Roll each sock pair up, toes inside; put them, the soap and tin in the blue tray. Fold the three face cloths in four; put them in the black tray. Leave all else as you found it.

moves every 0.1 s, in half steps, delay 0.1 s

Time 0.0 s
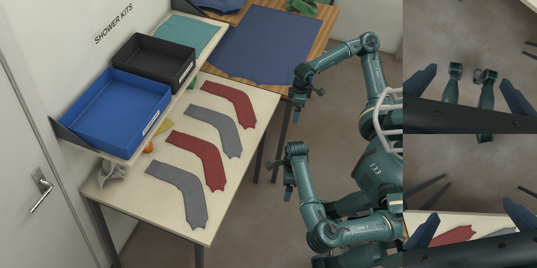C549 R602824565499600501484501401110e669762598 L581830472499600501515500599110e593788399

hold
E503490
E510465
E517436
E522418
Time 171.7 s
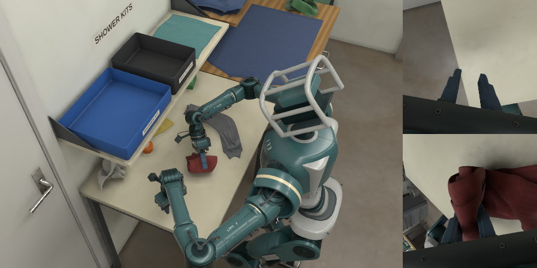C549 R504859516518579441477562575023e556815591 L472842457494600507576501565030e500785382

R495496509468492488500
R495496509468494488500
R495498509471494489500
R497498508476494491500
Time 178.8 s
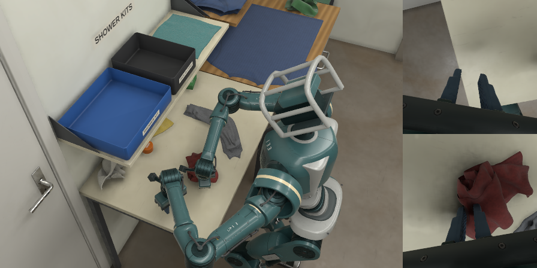C549 R503865507498591542495458590012e530794550 L473842457494600507576501565030e500785382

hold
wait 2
R501502502500500500497
R501502502500500500505
hold
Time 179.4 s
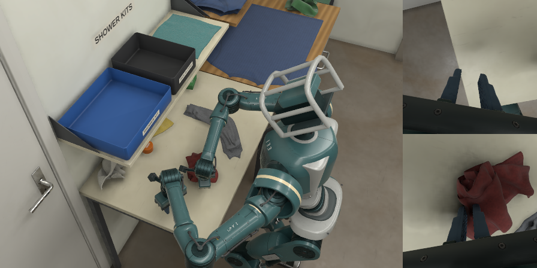C549 R503865507498591542495458590012e530794551 L473842457494600507576501565030e500785382

R498502501500500500505
hold
R500502500500500500505
hold
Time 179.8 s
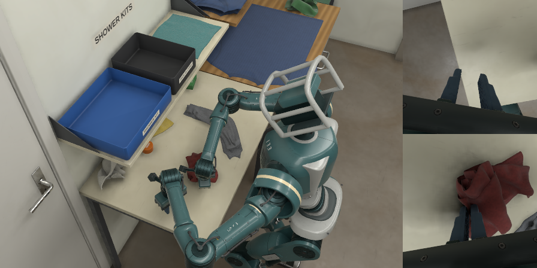C549 R503865507498590543495457590005e530794551 L473842457494600507576501565030e500785382

hold
hold
R504500494493498499500
R507496486484496499500
R511490475474496497500
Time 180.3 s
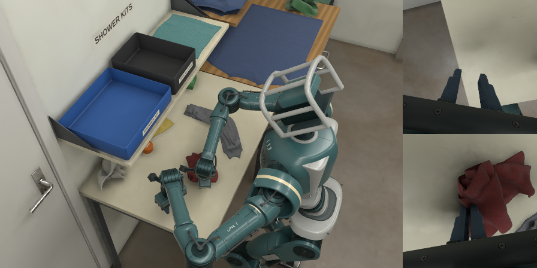C549 R503865506498592540494460591005e530794551 L473842457494600507576501565030e500785382

R513486467468494497500
R515482466463494497500
R514478469463494497505
R510476478464494495500
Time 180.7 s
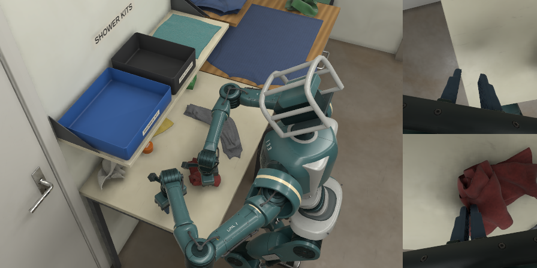C549 R506862500498599517489483598005e532795559 L473842457494600507576500565030e500785382

R505476487464494495500
R500478500464494495500
R496480511466492494500
R492480517466490494500
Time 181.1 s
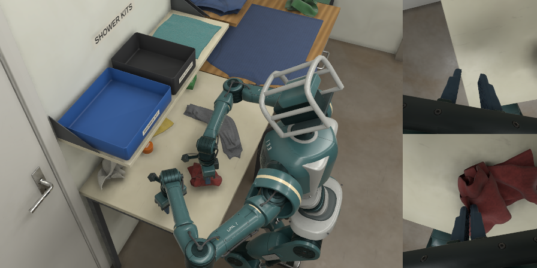C549 R507857498502600491484509598005e536798569 L473842457494600507576500565030e500785382

R493480519466490494500
R492482521466492494500
R490486522466492494500
R489492525465490492500
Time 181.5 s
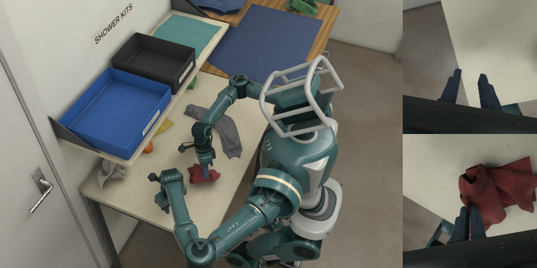C549 R505853501507595470479530593005e543803580 L473842457494600507576500565030e500785382

R490496527467490491500
R489500529467490491500
R488500530469488490500
R488502532468488488500
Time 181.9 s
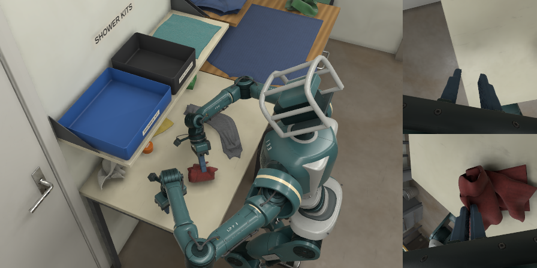C549 R503852507516585449476553581005e549810586 L473842457494600507576500565030e500785382

R489504534468488488500
R486512537471490489500
R485520538474488492500
R486524535479488492500
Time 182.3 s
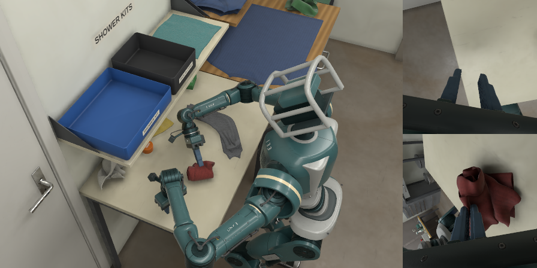C549 R501854514528569433475572564005e552816586 L473842457494600507576501565030e500785382

R486524535481490491500
R488520530483492492500
R493516523489494494500
R498510510495496498500
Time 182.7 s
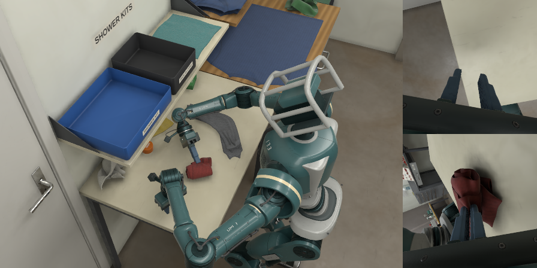C549 R498859522537555425475583549005e550820582 L472842457494600507576501565030e500785382

hold
R500500500
hold
hold
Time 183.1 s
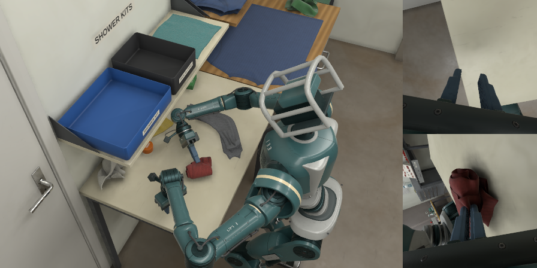C549 R498859523539554425475584548005e549820580 L473842457494600507576501565030e500785382

hold
R496502506503500501500
R494504511504500503500
R493506514505500502500
R493506514505500502500
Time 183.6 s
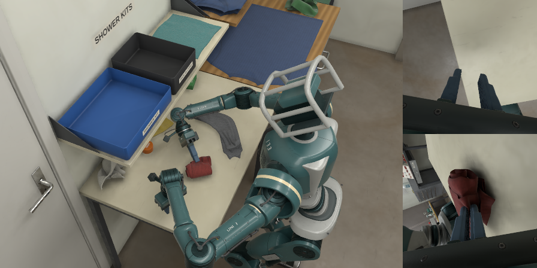C549 R497860525538556426474583550005e549820580 L473842457494600507576501565030e500785382

R495502509
hold
hold
R501496497500500500535
R504490494
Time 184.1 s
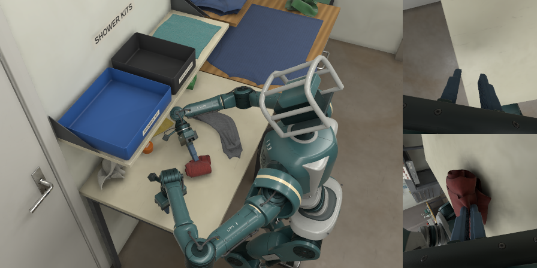C549 R496860526538557427474582551005e549819580 L473842457494600507576501565030e500785382

R505486491
R505486491
hold
hold
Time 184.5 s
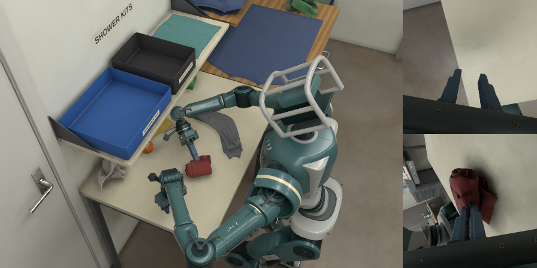C549 R497858525538558427474582551005e549819581 L473842457494600507576501565030e500785382

R500500500
hold
hold
hold
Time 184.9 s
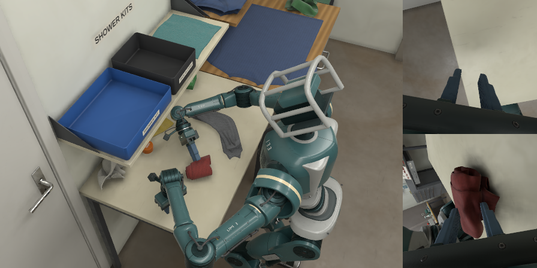C549 R497858525538557427474582551040e549818582 L473842457494600507576501565030e500785382

hold
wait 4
R495494509506500504494
R492490517514500507500
R496486524523502511500
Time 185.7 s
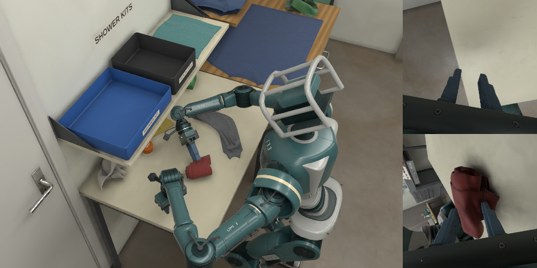C549 R497857525537559428473581552038e549818582 L472842457494600507576501565030e500785382

R502486528526506514500
R511486528528508513500
R518488525530508512500
R519488522532508512500
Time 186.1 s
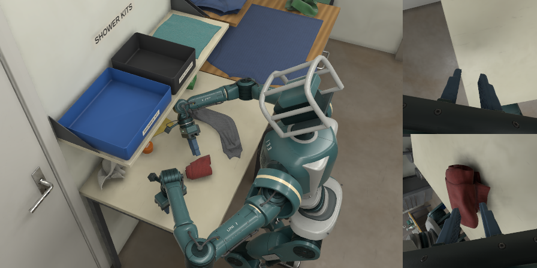C549 R497854531529574439469567567034e552812589 L473842457494600507576501565030e500785382

R519488522530510512500
R522488523530510512500
R526490523530510512500
R533492520529510511500
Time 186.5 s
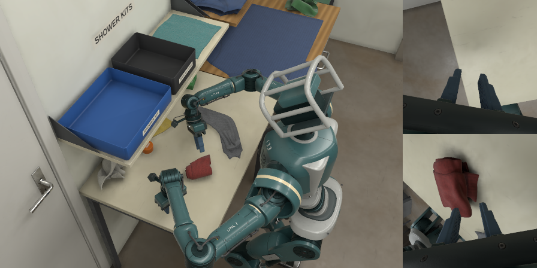C549 R501852536517588456468547582034e558806596 L472842457494600507576500565030e500785382

R545498516531510510500
R561504512530512508500
R572506508529514506500
R579508508529516506500
